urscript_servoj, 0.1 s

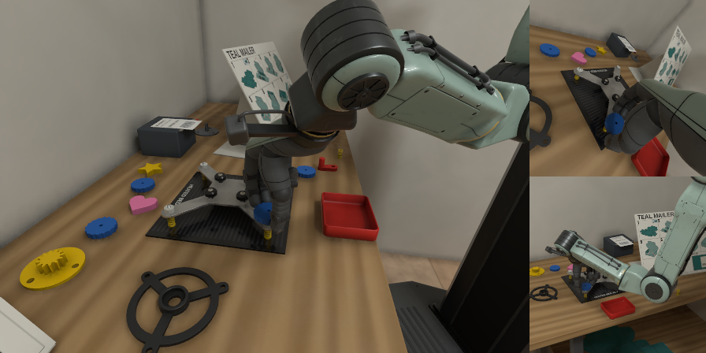R joints -18 9 99 -39 -109 85, 539 19 63, 0 0 -100, 18 -98 0, 51, tips 20 21 148, 31 91 150, 9 91 150, -13 48 79. Torso joints 664. Camera 611 375 317, -16 -86 -48, -99 17 2
servoj([-0.3142, 0.1623, 1.7237, -0.6777, -1.8997, 1.4769])
rq_move(141)
set_thumb([0.020, 0.021, 0.148])
set_index([0.031, 0.091, 0.150])
set_middle([0.009, 0.091, 0.150])
set_ring([-0.013, 0.048, 0.079])
set_torso([0.664])

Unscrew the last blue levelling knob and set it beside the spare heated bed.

servoj([-0.3141, 0.1568, 1.7308, -0.6770, -1.8906, 1.4622])
rq_move(162)
set_thumb([0.020, 0.025, 0.149])
set_index([0.031, 0.084, 0.150])
set_middle([0.009, 0.087, 0.150])
